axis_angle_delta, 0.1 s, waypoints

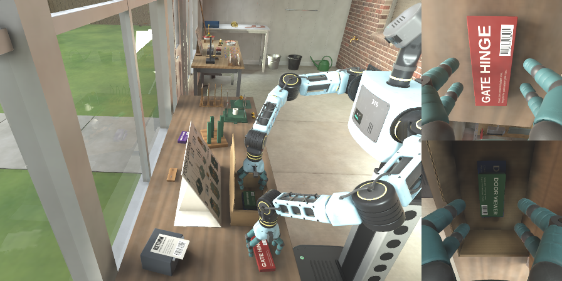R 500 -3 120, 0 0 -100, 100 -1 0, 63, tips 19 -40 131, 19 40 131, -19 40 131, -19 -39 131. L 473 246 34, -1 0 -100, -99 -13 1, 79, tips 19 47 131, 19 -48 131, -19 -48 131, -19 48 131. Base. Camera 657 891 864, 2 -86 -51, -100 -3 2

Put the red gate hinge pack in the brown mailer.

right position: -0.1 0.0 0.0; rotation: -0.03 -0.13 0.99 0.8; gripper: 6.4; thumb: 0.0 0.0 0.0; index: 0.0 0.0 0.0; middle: 0.0 0.0 0.0; ring: 0.0 -0.1 0.0
left position: -0.1 0.0 -2.0; rotation: 0.03 -0.99 -0.13 0.4; gripper: 6.7; thumb: 0.0 -0.6 0.0; index: 0.0 0.6 0.0; middle: 0.0 0.6 0.0; ring: 0.0 -0.6 0.0
base: 0.0 0.1 0.0
